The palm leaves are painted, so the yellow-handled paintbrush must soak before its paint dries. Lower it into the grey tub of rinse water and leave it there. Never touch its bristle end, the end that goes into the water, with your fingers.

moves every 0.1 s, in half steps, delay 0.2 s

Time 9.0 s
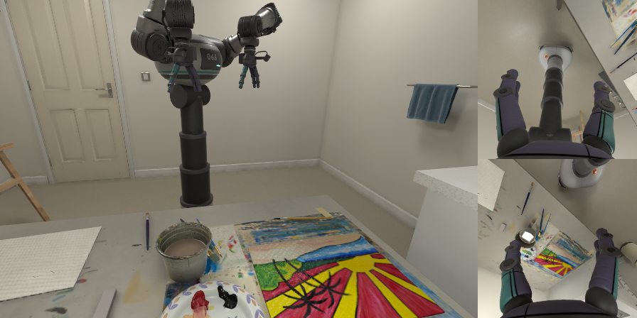C519 R465507411500600500555500583083t500450596i508549597m492549597e457421446 L509506453500600500445500417083t500550596i508451597m492451597e529446502

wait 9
R502500500500502500500
R515500497502512499500t500504500i500496500m500496500
R531500493507524496500t500507500i500493500m500493500
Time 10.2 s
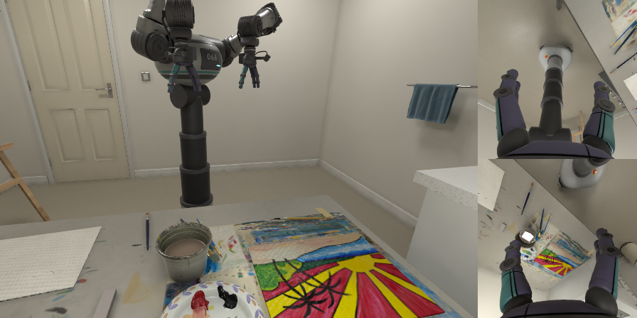C519 R465507411500600500556500583083t500450596i508549597m492549597e457421446 L509506453500600500445500417083t500550596i508451597m492451597e529446502

R550500489510538492500t500510497i500490497m500490497
R564500489513550491500t500510493i500490493m500490493
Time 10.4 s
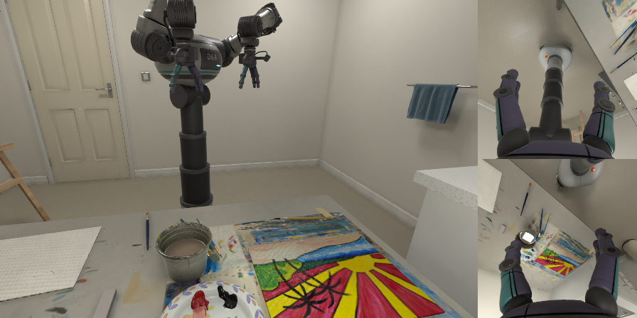C519 R468507411501600502563497578079t500454596i508545597m492545597e459422445 L510506453500600500445500417083t500550596i508451597m492451597e529446502

R569502488514556491500t500509492i500490491m500490491
R569504486515556489500t500508491i500490491m500490491e522518477
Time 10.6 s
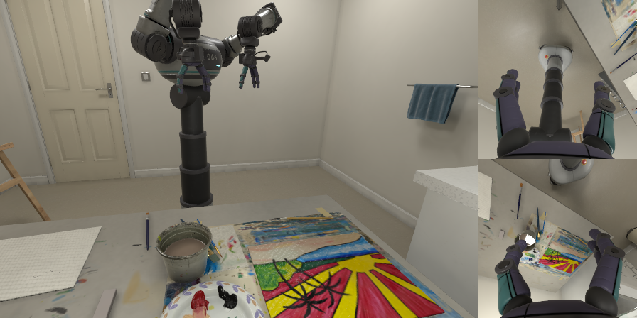C519 R476507409506600506576492565065t500461594i508537595m492537595e462424444 L510506453500600500445500417083t500550596i508451597m492451597e529446502

R571506486513556489500t500509493i500491493m500491493
R571506488513556489500t500510496i500490496m500490496e518518476
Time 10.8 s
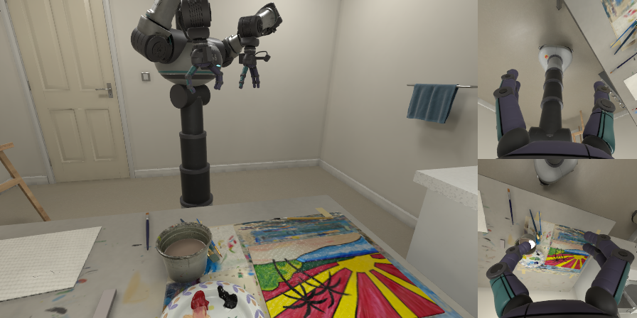C519 R483508408511599510587485546053t500467588i508531589m492531589e465426441 L510506453500600500445500417083t500550596i508451597m492451597e529446502

R569506488515556489500t500509498i500490498m500490498e514518475
R569508488515556489500t500509500i500494500m500494500
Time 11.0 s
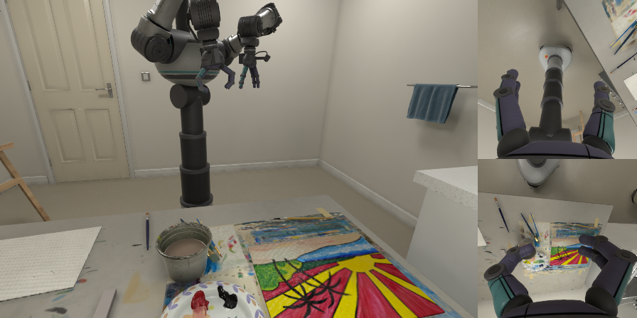C519 R491508407517598512594480526041t500472585i508525585m492525585e467428439 L510506453500600500445500417083t500550596i508451597m492451597e529446502

R569510486514556491500i500495500m500495500
R569510488514556491500t500502500i500495500m500495500
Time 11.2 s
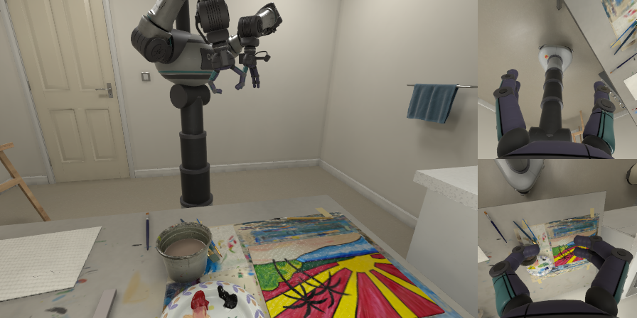C519 R499509405524596513597475504031t500478584i508520585m492520585e470431436 L510506453500600500445500417083t500550596i508451597m492451597e529446502

R569510488513556489500e517522481
R569512488513556489500t500501500
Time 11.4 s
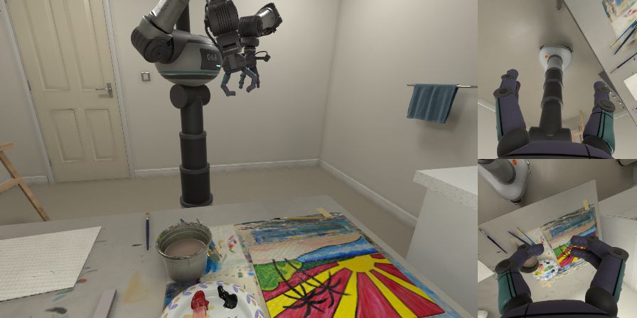C519 R507511404530595513595473482025t500481585i508517585m492517585e473434435 L510506453500600500445500417083t500550596i508451597m492451597e529446502

R567514487515556489500t500503500
R568514490515556489500e521532491
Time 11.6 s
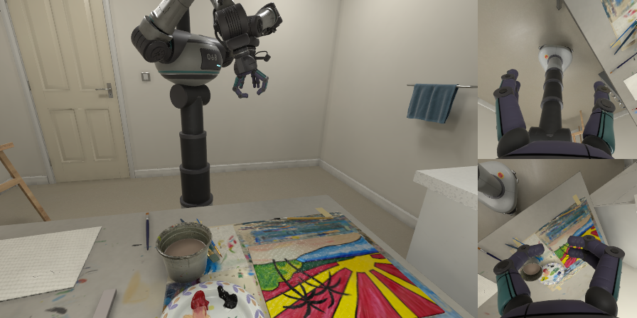C519 R514512402536593511587470462023t500480584i508515585m492515585e475437433 L510506453500600500445500417083t500550596i508451597m492451597e529446502

R568514490513556491500t500503498i500497499m500497499e521532491
R569516488513556491500t500501500i500501500m500501500e521536491
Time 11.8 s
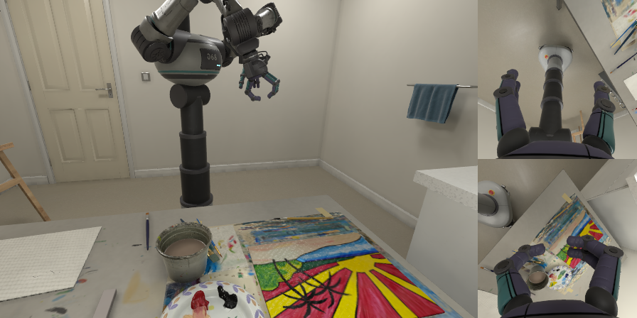C519 R522514401541591508576470443021t500483584i508515585m492515585e477441432 L510506453500600500445500417083t500550596i508451597m492451597e529446502

R569518488513556489500t500501500i500501500m500501500
R567518487515556489500e525546498
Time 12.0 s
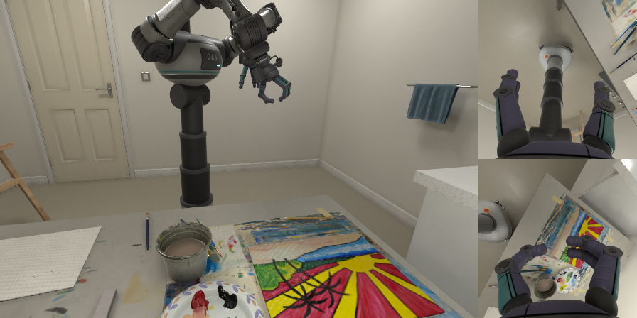C519 R530515400546589503561471427019t500484583i508514584m492514584e479444431 L510506453500600500445500417083t500550596i508451597m492451597e529446502

R566518489515556489500e523550497
R566518489513556489500e523556497
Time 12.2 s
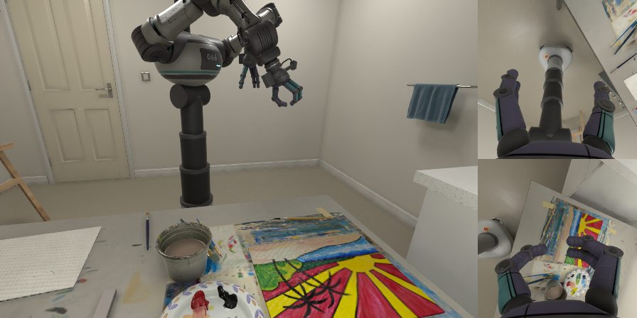C519 R537517398549587498543473414020t500484584i508515584m492515584e482450431 L510506453500600500445500417083t500550596i508451597m492451597e529446502

R558516489513550491500e522558503
R547514493510540492500
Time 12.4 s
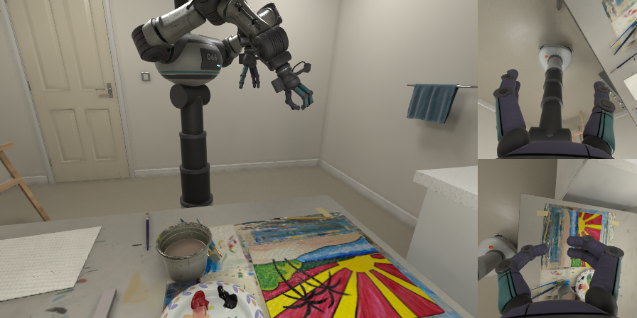C519 R545520397551585491523476406020t500484584i508515584m492515584e485456431 L510506453500600500445500417083t500550596i508451597m492451597e529446502

R534512496508528494500
R523508497505520497500
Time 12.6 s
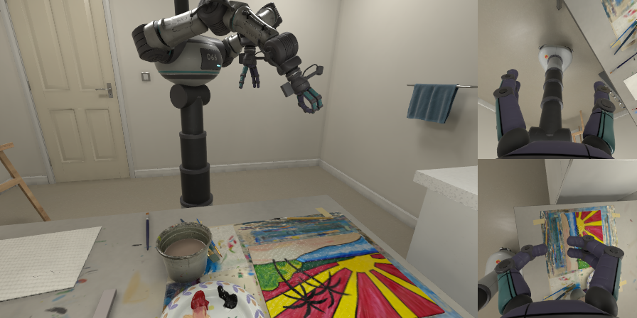C519 R550521396552584487508480402020t500484584i508515584m492515584e487462432 L510506453500600500445500417083t500550596i508451597m492451597e529446502

R511502498502512499500
hold
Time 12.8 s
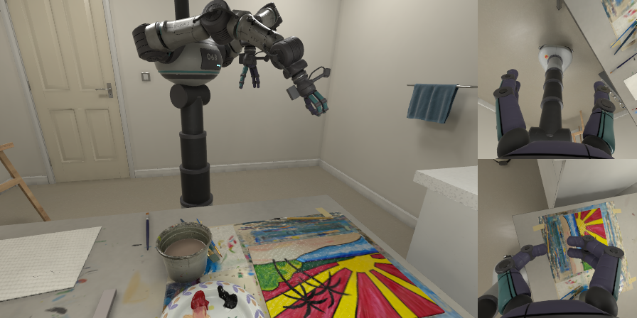C519 R553522396552584484500482402020t500484584i508515584m492515584e488466432 L510506453500600500445500417083t500550596i508451597m492451597e529446502

hold
hold
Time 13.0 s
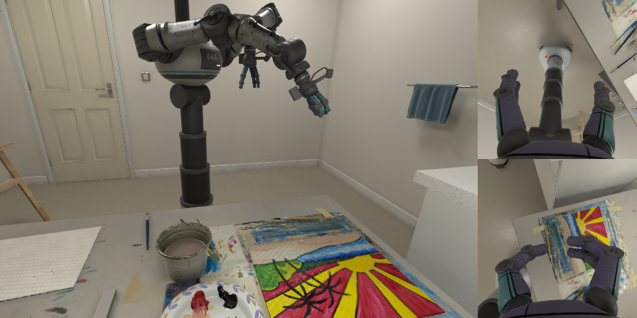C519 R553522396552584484498482402020t500484584i508515584m492515584e488467432 L510506453500600500445500417083t500550596i508451597m492451597e529446502

hold
R500500500
R500504500 L500504500
R500512500e499512498 L500512500e500512500
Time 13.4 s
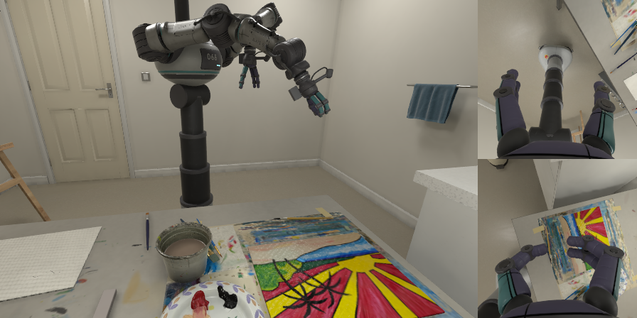C519 R553522396552584484498482402020t500484584i508515584m492515584e488467432 L510506453500600500445500417083t500550596i508451597m492451597e529446502

R500520500e498522500 L498520501e500522502
R498528500e500530500 L498528501e500530502
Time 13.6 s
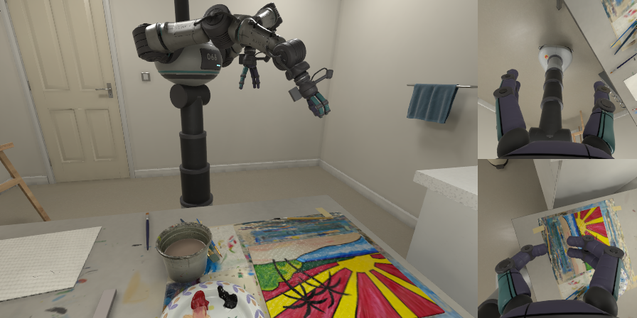C519 R553524396552584484498482402020t500484584i508515584m492515584e488468432 L510507453500600500445500417083t500550596i508451597m492451597e529447502

R498534500e500536500 L500534500e500536500
R500542500e500542500 L500542500e500542500
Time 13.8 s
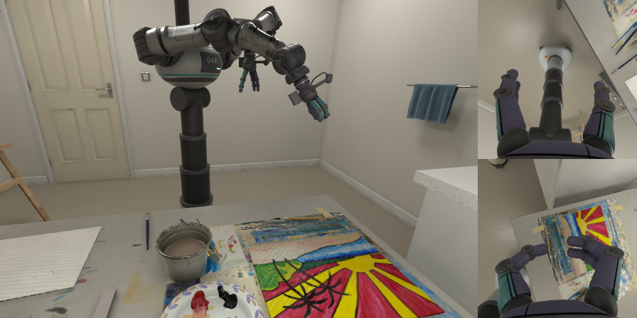C519 R553527395552584484498482402020t500484584i508515584m492515584e488471432 L509510453500600500445500417083t500550596i508451597m492451597e529450502

R500550500e500548498 L500550500e500546498
R500550500e500548498 L500552500e500546498
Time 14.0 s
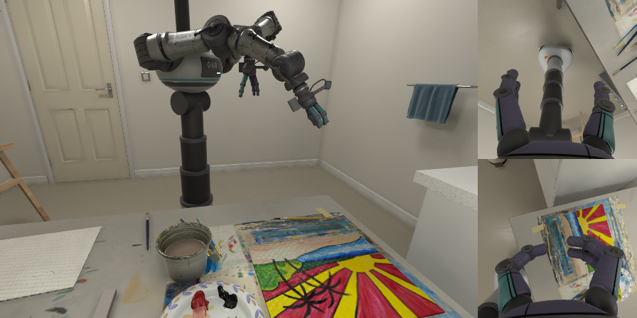C519 R553532395552584484498482402020t500484584i508515584m492515584e488476432 L509515453500600500445500417083t500550596i508451597m492451597e529455502

R500546502e500546500 L500546500e500544498
R500542502e500544500 L500542502e500542500
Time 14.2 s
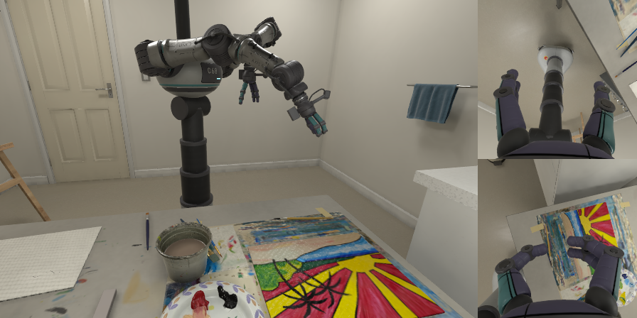C519 R553537395552584484498482402020t500484584i508515584m492515584e488481432 L510521453500600500445500417083t500550596i508451597m492451597e529460502

R500540500e500542500 L498540501e500542500
R498542500e500542500 L498540500e500542500
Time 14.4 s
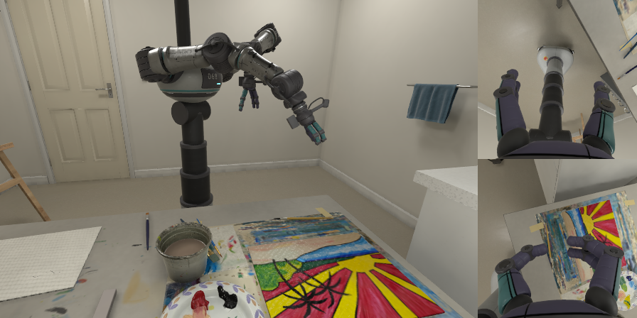C519 R553542396552584484498482402020t500484584i508515584m492515584e488486432 L510526453500600500445500417083t500550596i508451597m492451597e529465502

R498544500e500542500 L500542500e500544500
R500542500e500544500 L500542500e500544500
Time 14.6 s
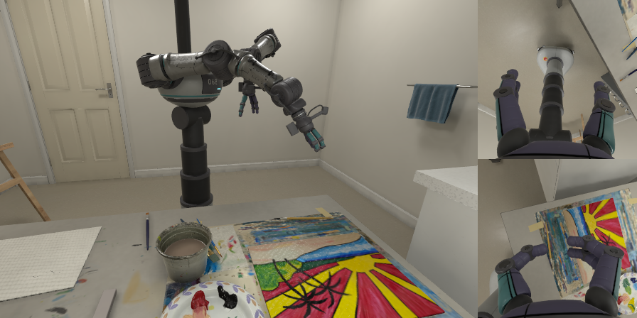C519 R553547395552584484498482402020t500484584i508515584m492515584e488491432 L509530453500600500445500417083t500550596i508451597m492451597e529470502

R500538500e500542500 L500540500e500542500
R500540502e500542500 L500542500e500542500
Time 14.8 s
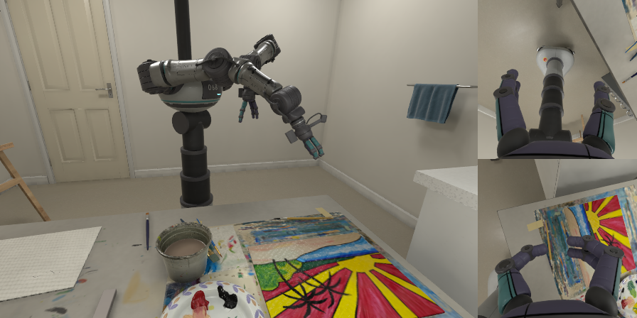C519 R553552395552584484498482402020t500484584i508515584m492515584e488496432 L509535453500600500445500417083t500550596i508451597m492451597e529474502

R500544502e500544500 L500544500e500544500
R500544500e500546500 L500544502e500544500
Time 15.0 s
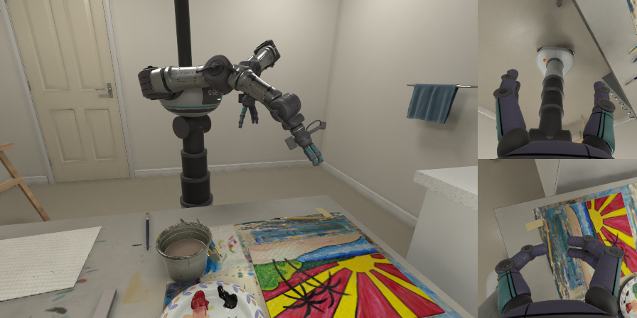C519 R553556396552584484498482402020t500484584i508515584m492515584e488500432 L510540453500600500445500417083t500550596i508451597m492451597e529479502

R500544500e500546500 L500544502e500544500
R500544500e500544500 L500542500e500544500
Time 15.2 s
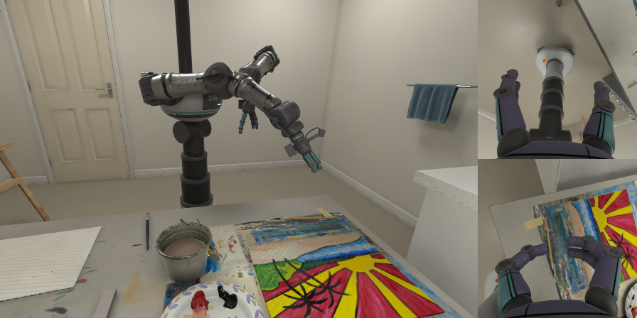C519 R553561395552584484498482402020t500484584i508515584m492515584e488505432 L510545453500600500445500417083t500550596i508451597m492451597e529484502

R498540500e500540500 L500538500e500542500
R498538500e500540500 L498538500e500542500
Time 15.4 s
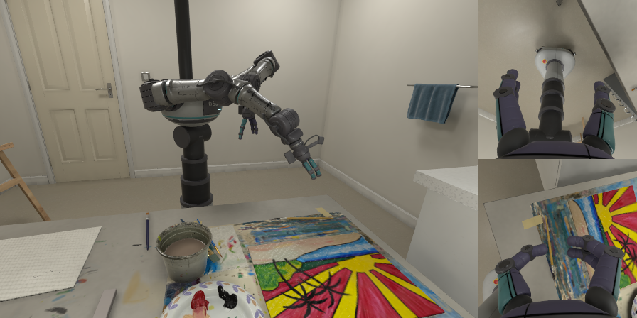C519 R553566396552584484498482402020t500484584i508515584m492515584e488510432 L510550453500600500445500417083t500550596i508451597m492451597e529489502

R500542502e500544500 L498544500e500544500
R500546500e500546500 L500546500e500544500
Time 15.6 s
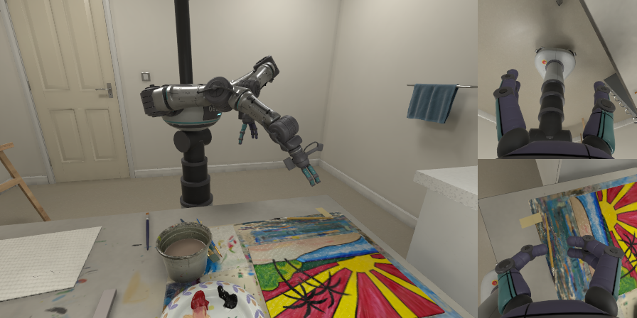C519 R553570395552584484498482402020t500484584i508515584m492515584e488514432 L509554453500600500445500417083t500550596i508451597m492451597e529493502

R500542500e500544500 L500542500e500542500
R500542500e500542500 L500542500e500542500
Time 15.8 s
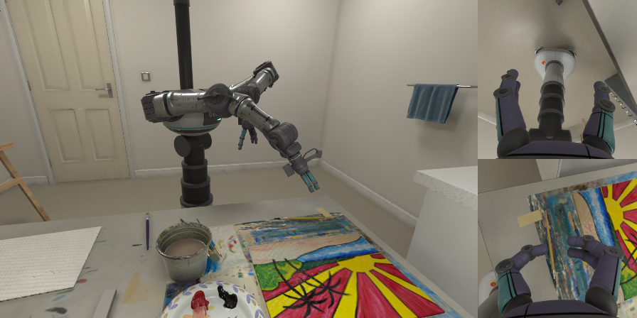C519 R553576395552584484498482402020t500484584i508515584m492515584e488520432 L509559453500600500445500417083t500550596i508451597m492451597e529498502

R500540502e500540500 L500540502e500542500
R500540500e500542500 L500540502e500542500
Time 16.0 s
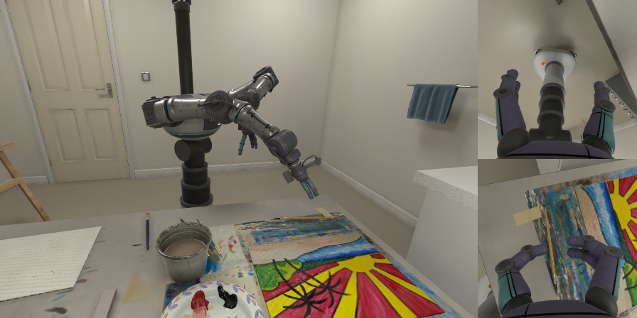C519 R553580395552584484498482402020t500484584i508515584m492515584e488524432 L510564453500600500445500417083t500550596i508451597m492451597e529503502

R500540500e500542500 L500540500e500542500
R500538500e500540500 L500538500e500540500
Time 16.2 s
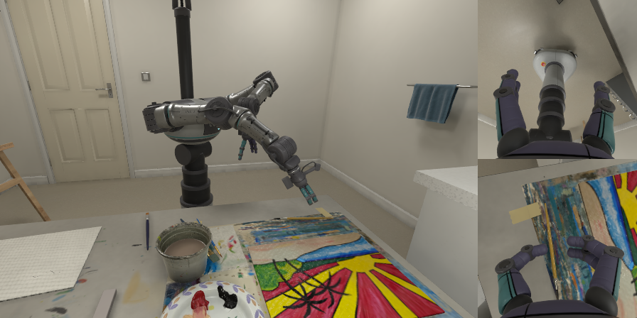C519 R553585395552584484498482402020t500484584i508515584m492515584e488529432 L509568453500600500445500417083t500550596i508451597m492451597e529508502

R498530500e500534502 L500532500e500536502
R498522500e500526502 L500522500e499530504
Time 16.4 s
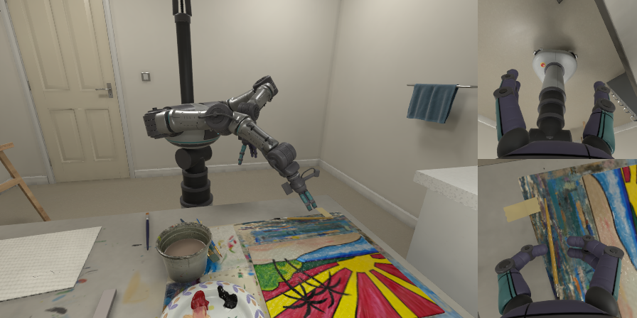C519 R553589395552584484498482402020t500484584i508515584m492515584e488533432 L510572453500600500445500417083t500550596i508451597m492451597e529512502

R500512502e500514500 L498512500
Re500504500
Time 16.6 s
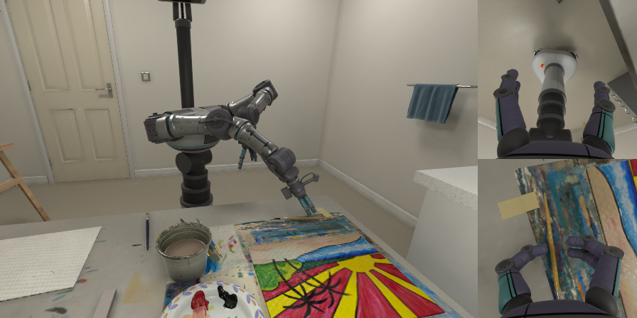C519 R553592395552584484498482402020t500484584i508515584m492515584e488536432 L510575453500600500445500417083t500550596i508451597m492451597e529515502

R500502500
R500502500
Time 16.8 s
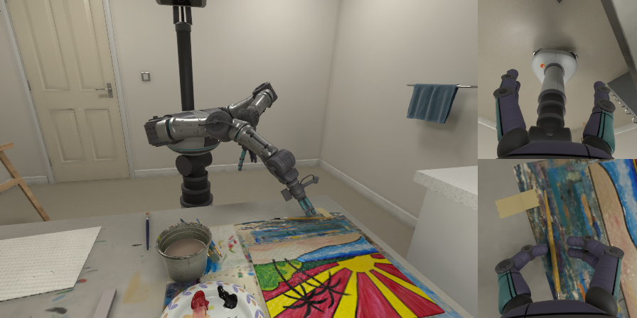C519 R553592396552584484498482402020t500484584i508515584m492515584e488537432 L509575453500600500445500417083t500550596i508451597m492451597e529516502

hold
L500502502
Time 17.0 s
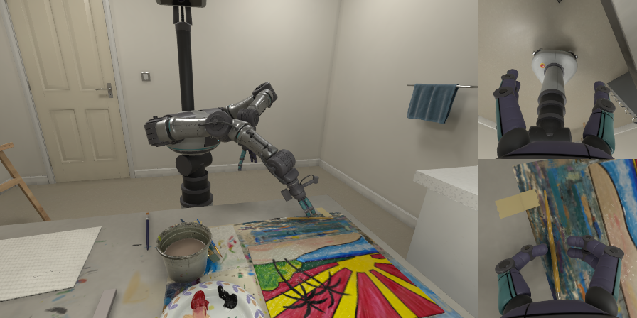C519 R553592395552584484498482402020t500484584i508515584m492515584e488537432 L509575453500600500445500417083t500550596i508451597m492451597e529516502

hold
R501504502499500504500 L500500500
R501508504499500506500
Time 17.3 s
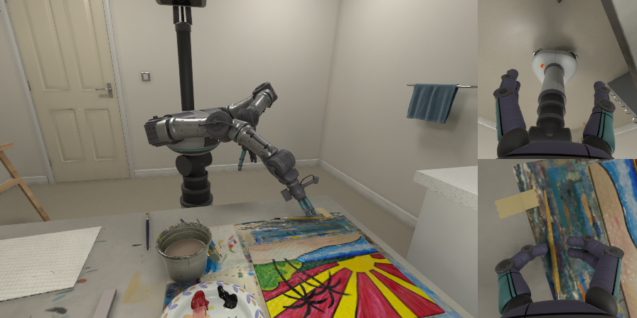C519 R553592395552584484498482402020t500484584i508515584m492515584e488537432 L509576453500600500445500417083t500550596i508451597m492451597e529516502

R501508504496500507500
R501508502496500507500
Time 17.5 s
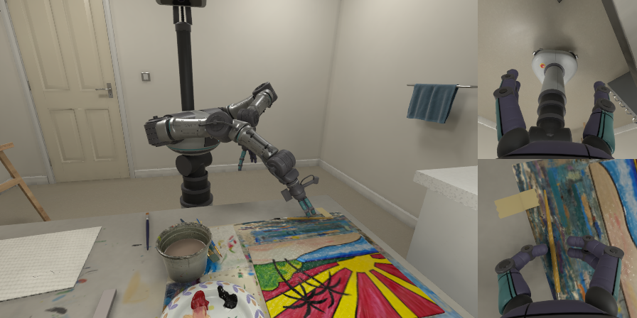C519 R553593396551585483498482402020t500484584i508515584m492515584e488538432 L509576453500600500445500417083t500550596i508451597m492451597e529516502

R501508502497502505500
R501510502497502505500
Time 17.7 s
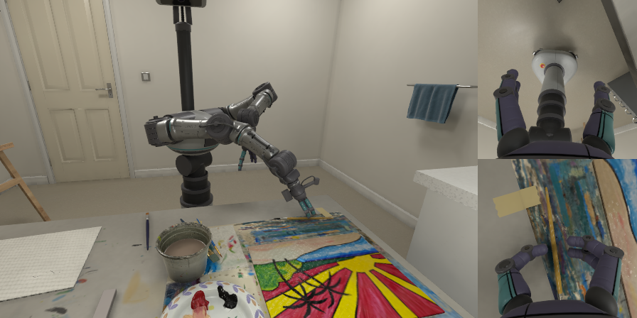C519 R554594396548586482499480402020t500484584i508515584m492515584e488540432 L509576453500600500445500417083t500550596i508451597m492451597e529516502

R501510502
R500510500
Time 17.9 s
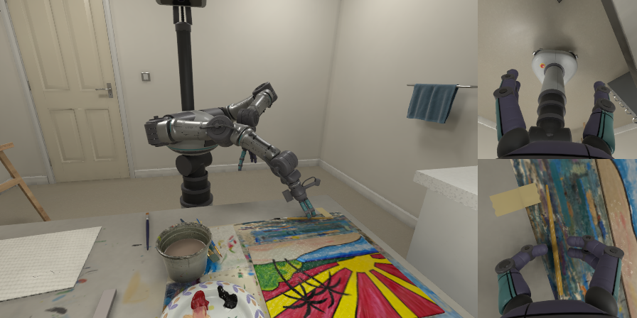C519 R554595396546587481499479402020t500484584i508515584m492515584e489542433 L509576453500600500445500417083t500550596i508451597m492451597e529516502

R498510500
R498512500
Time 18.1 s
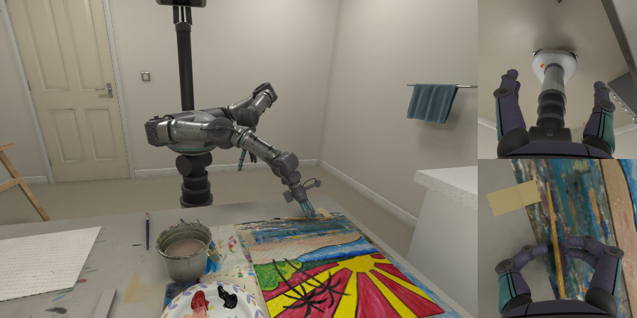C519 R554596397545587480499478402020t500484584i508515584m492515584e489543432 L509576453500600500445500417083t500550596i508451597m492451597e529516502

R500512500
R500500500
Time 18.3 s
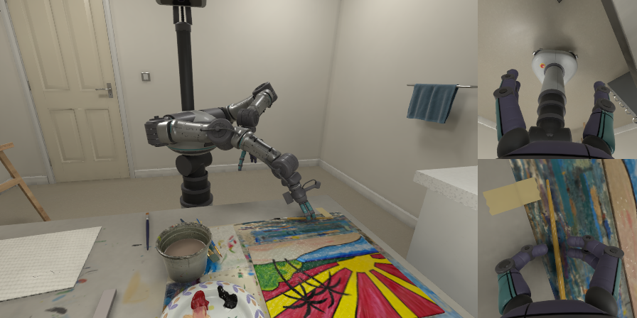C519 R554597396546587480499478402020t500484584i508515584m492515584e489544432 L509576453500600500445500417083t500550596i508451597m492451597e529516502

Rt500499502
hold
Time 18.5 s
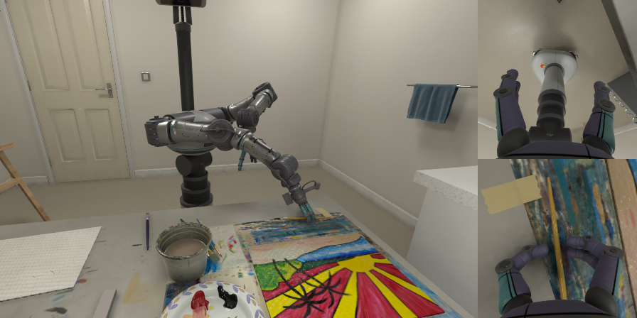C519 R554598397546587480499479402019t500485582i508515584m492515584e489544432 L509576453500600500445500417083t500550596i508451597m492451597e529516502

hold
hold
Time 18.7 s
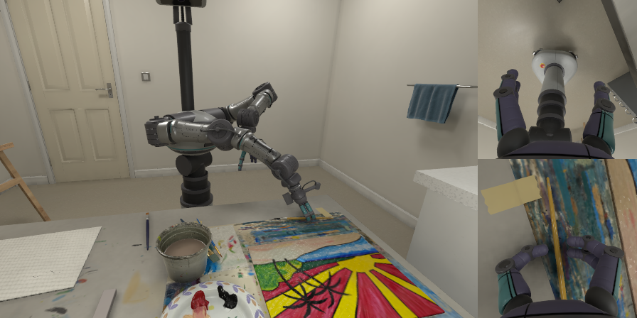C519 R554597397546587480499479402019t500485583i508515584m492515584e489544432 L509576453500600500445500417083t500550596i508451597m492451597e529516502

Rt500499501
hold
Rt500503500i500496500m500496500
Rt500504500i500495500m500495500
Rt500504500
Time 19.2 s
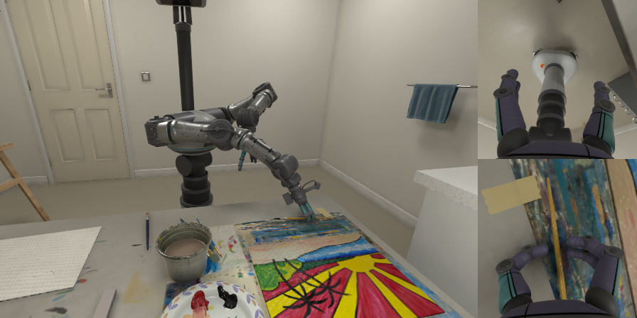C519 R554597397546587480499479402019t500485584i508515584m492515584e489544432 L509576453500600500445500417083t500550596i508451597m492451597e529516502

Rt500503500i500495500m500495500
Rt500502500i500495500m500495500
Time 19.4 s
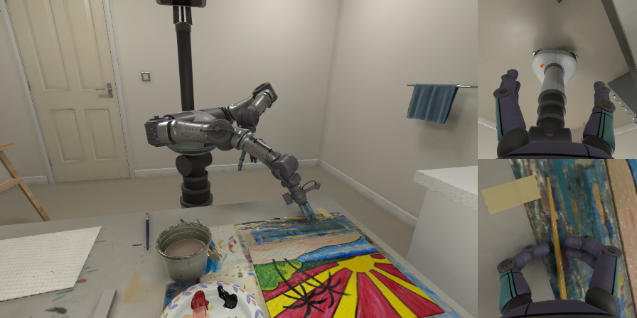C519 R554597397545587480499479402013t500488584i508512585m492512585e489544432 L509576453500600500445500417083t500550596i508451597m492451597e529516502

Rt500503500i500495500m500495500
Rt500503500i500495500m500495500
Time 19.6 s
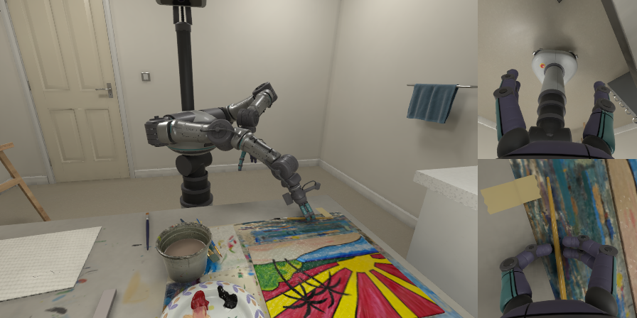C519 R554597397546587480499479402009t500489584i508509585m492509585e489544432 L509576453500600500445500417083t500550596i508451597m492451597e529516502

Rt500504500i500495500m500495500
Rt500504500i500496500m500495500
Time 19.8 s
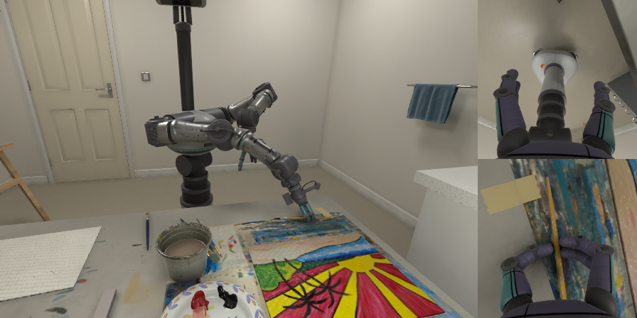C519 R554597396546587480499479402004t500491584i508506585m492506585e489544432 L509576453500600500445500417083t500550596i508451597m492451597e529516502

Rt500500499i500500499m500499500
Rt500502498i500499499m500498498
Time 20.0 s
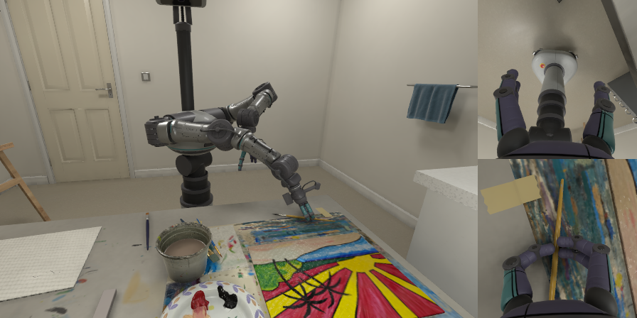C519 R554597396546587480499478402001t500492584i508504585m492505585e489544432 L509576453500600500445500417083t500550596i508451597m492451597e529516502

Rt500503497i500499499m500497498
Rt500504497i500498499m500496498
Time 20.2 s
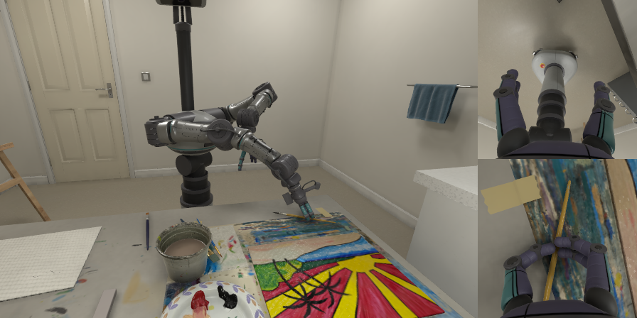C519 R554597396546587480499478402001t500492584i508503584m492505585e489544432 L509576453500600500445500417083t500550596i508451597m492451597e529516502

R498502500t500504498i500498499
hold
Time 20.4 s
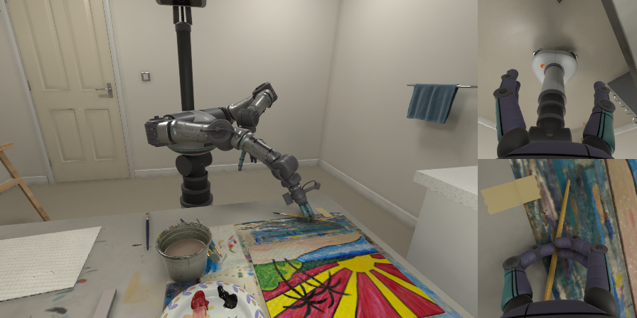C519 R554597397546587480499479402000t500492584i508502584m492505585e489544432 L509576453500600500445500417083t500550596i508451597m492451597e529516502

R500502500
hold
